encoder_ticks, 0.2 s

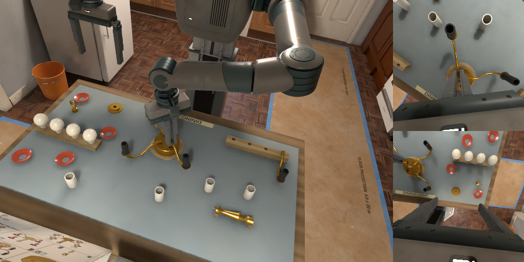R joints 97 58 -81 132 -78 98 -105, 445 -275 253, 0 0 -100, 0 -100 0, 128. L joints 88 16 -100 99 -95 86 -52, 568 27 82, 1 11 -99, 71 -70 -7, 10. Torso joints 786. Base. Camera 1111 212 757, -67 -13 -73, -30 95 10
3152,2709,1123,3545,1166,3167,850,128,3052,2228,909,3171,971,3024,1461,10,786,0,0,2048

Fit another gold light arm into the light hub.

3152,2709,1123,3544,1166,3167,849,128,3048,2225,907,3168,966,3022,1462,0,786,0,0,2048
